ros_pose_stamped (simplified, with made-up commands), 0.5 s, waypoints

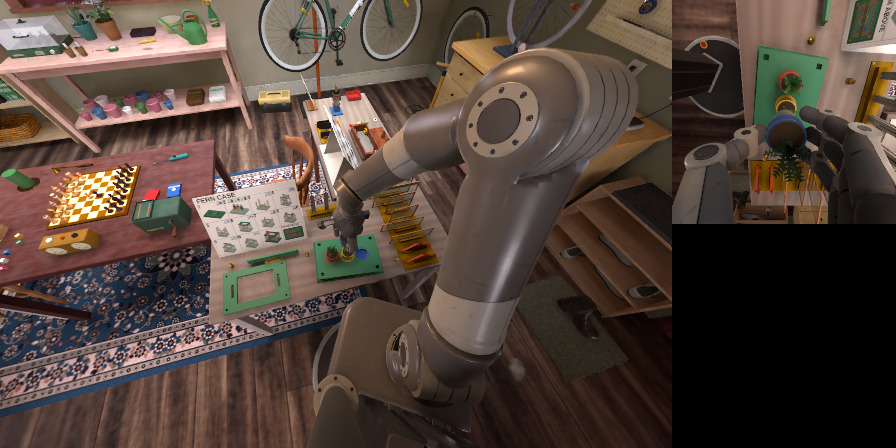R 387 244 221, 2 2 -100, 86 51 3, 49, tips 0 -34 176, 30 28 177, 0 38 179, -30 28 177. Base. Head 16 58. Camera 6 176 946, 50 15 -85, 28 -96 0
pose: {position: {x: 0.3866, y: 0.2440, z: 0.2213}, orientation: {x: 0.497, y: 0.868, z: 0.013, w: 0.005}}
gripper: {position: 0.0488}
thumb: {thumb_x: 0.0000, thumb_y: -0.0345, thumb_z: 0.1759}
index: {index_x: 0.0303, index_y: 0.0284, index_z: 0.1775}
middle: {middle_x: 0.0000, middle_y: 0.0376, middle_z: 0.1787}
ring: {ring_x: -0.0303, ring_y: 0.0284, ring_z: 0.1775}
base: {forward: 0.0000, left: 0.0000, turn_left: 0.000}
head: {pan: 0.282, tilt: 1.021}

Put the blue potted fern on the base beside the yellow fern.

pose: {position: {x: 0.4281, y: 0.1776, z: 0.1653}, orientation: {x: 0.539, y: 0.842, z: 0.010, w: 0.006}}
gripper: {position: 0.0334}
thumb: {thumb_x: 0.0000, thumb_y: -0.0298, thumb_z: 0.1751}
index: {index_x: 0.0303, index_y: 0.0289, index_z: 0.1774}
middle: {middle_x: 0.0000, middle_y: 0.0286, middle_z: 0.1767}
ring: {ring_x: -0.0303, ring_y: 0.0289, ring_z: 0.1774}
head: {pan: 0.280, tilt: 1.021}
